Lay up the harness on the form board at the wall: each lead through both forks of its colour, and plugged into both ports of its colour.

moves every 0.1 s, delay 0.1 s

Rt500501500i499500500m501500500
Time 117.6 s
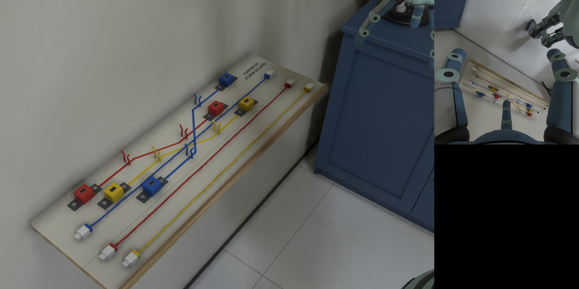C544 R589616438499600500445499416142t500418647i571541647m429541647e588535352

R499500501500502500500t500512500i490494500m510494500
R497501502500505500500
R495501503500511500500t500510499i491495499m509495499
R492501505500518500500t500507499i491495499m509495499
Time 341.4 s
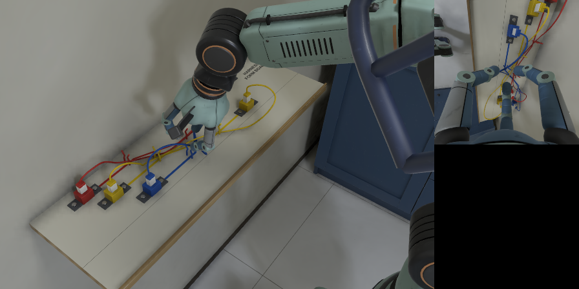C544 R487645404477595519453472584030t500477647i520512647m480512647e582570361

R498491531493509491500
R499494522496506494500
R500497515498504496500
R500498507
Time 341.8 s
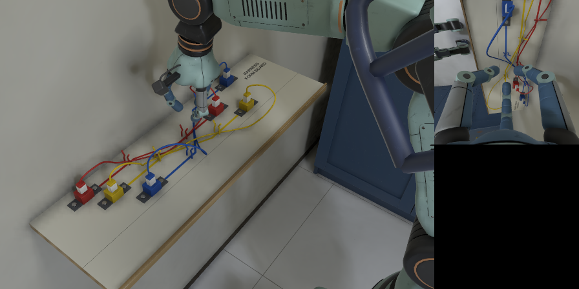C544 R487641417492599510461488591030t500477647i520512647m480512647e568574369

hold
hold
hold
hold
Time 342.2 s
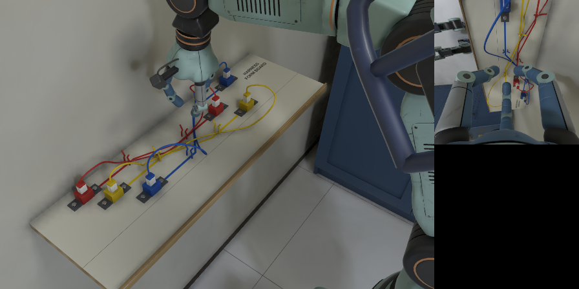C544 R487640419494599509463489592030t500477647i520512647m480512647e566575370

R503505499500498499500t500504499i497498499m504498499
R507510497500495498500t500511496i488493495m512493495
R512517495501492497500t500505498i495497498m505497498
R516524492501490496500t500509496i488493494m512493494
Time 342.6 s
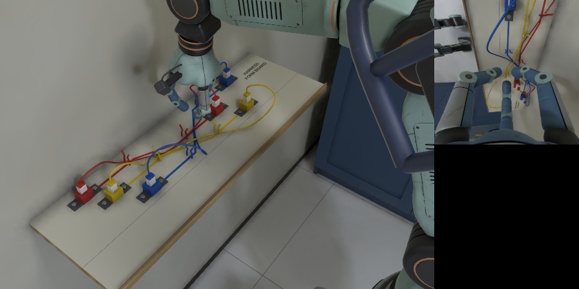C544 R489643418495599509458490590015t500484645i513508644m487508644e567575369

R514526490500490496500t500495502i505503503m495503503
R510524490500492497500
R504522490500495498500t500494503
R499520489
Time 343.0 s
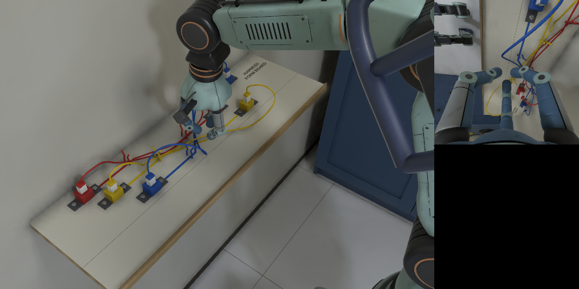C544 R495654414499600510446491584020t500481646i515509646m485509646e570573367

R497519489
R496516490
R497512492
R498508494
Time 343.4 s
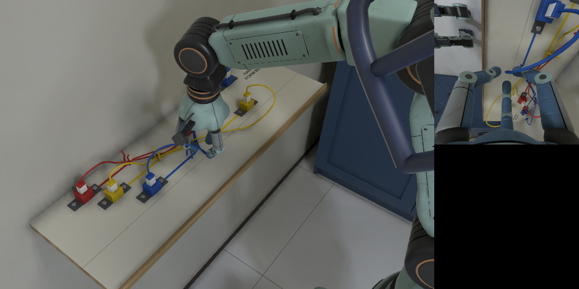C544 R493662409499600510445492583024t500480647i517510647m483510647e569574367

R499504497
hold
hold
Rt500505500i496497500m504497500
hold
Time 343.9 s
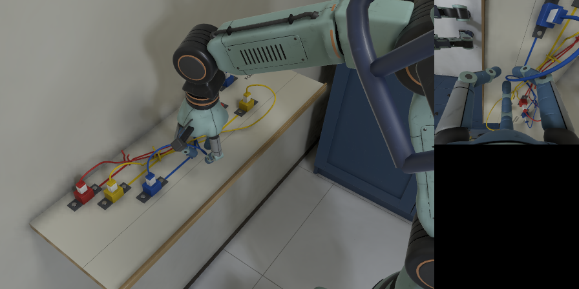C544 R493663408499600509445492583023t500480647i517510647m483510647e569574367

Rt500505500i495497500m505497500
Rt500505500i495498500m505497500
Rt500505500i495498500m505497500
Rt500504498i495497497m506497497
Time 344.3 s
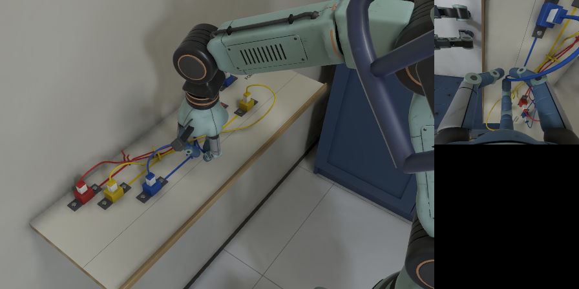C544 R493663408499600509445492583010t500488647i511507647m489506647e569574367

Rt500512494i484491490m516491490
Rt500503499i496498498m504498498
Rt500507497i491495495m509495495
Rt500513493i483490489m517490489
Rt500515491i481488486m519488486
Rt500513492i482489487m518489487
Rt500512493i484490489m516490489
Rt500511494i485491490m515491490
R500500500500499500500
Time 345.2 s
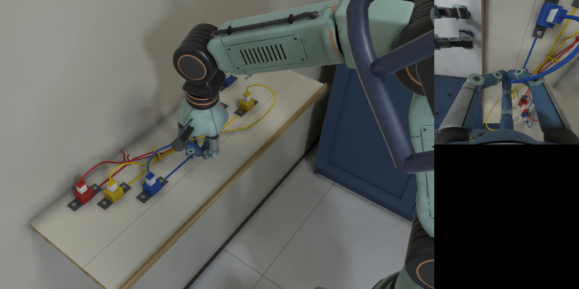C544 R493663408499600509445492583000t500492645i507504645m494504645e569574367

Rt500510494m514491490
R499499499501501500500i486492491m514491491
R495496497505503497500t500510495m514492491
R491493495509504495500
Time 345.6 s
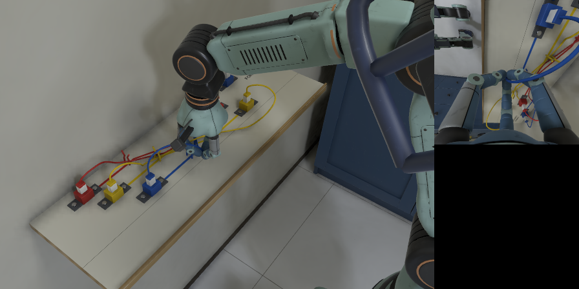C544 R493663408500599511446491583000t500492645i507504645m493504645e569574367

R487494495511505494500
R485496496511505495500
R483499498509504496500i487492492m513492492
R483502500507503496500t500509495
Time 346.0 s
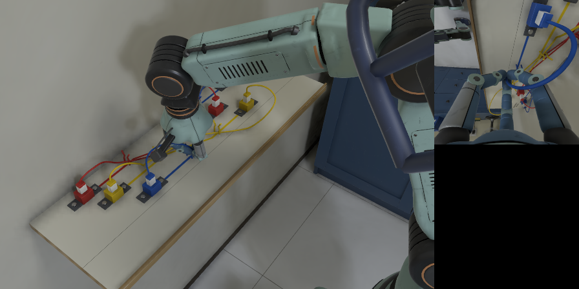C544 R487661407509596526450482585000t500492645i507505645m493504645e563576367

R486503501505502497500i488493492m512492492
R490502500503501498500t500508496i488493493m512493493
R495500500i489493493m511493493
hold
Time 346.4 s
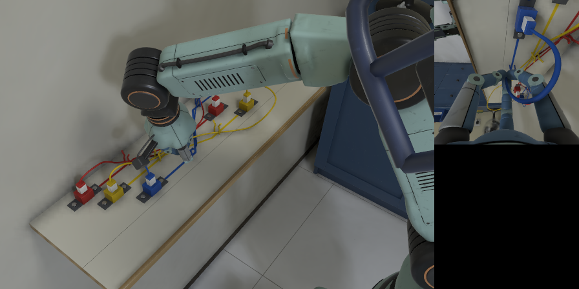C544 R482661407514594532452479585000t500492645i507504645m493504645e555579368

Rt500507496i490494494m510494494
hold
Rt500507497i491495495m509494495
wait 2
R499500501t500506497i492495495m508495495
R497500502t500505497i493496496m507496496
R495500504t500504498i494497497m506496497
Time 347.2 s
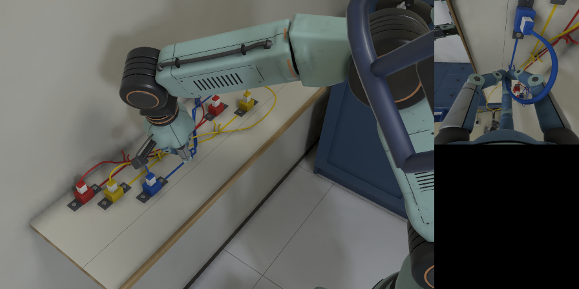C544 R481661407514594532452478585000t500492646i507504646m493504646e555580368

R494500506501501500500i495497497m505497497
R493500507i495497498
R493500507t500503499i496497498m504497498
R494499505
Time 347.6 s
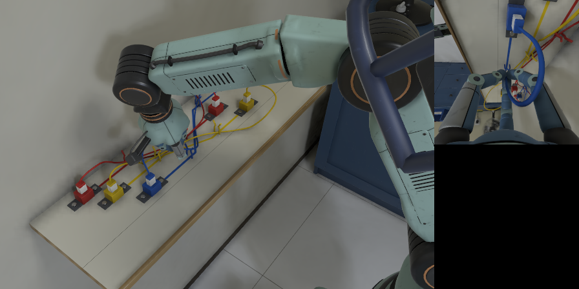C544 R479661410514594532453478585001t500491646i507504646m493504646e552581369

R496500503i496498498m504498498
Rt500503499i497498499m503499499
Rt500502499i498499499m502499499
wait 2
R500499499501499500500t500501500i499499500m501500500
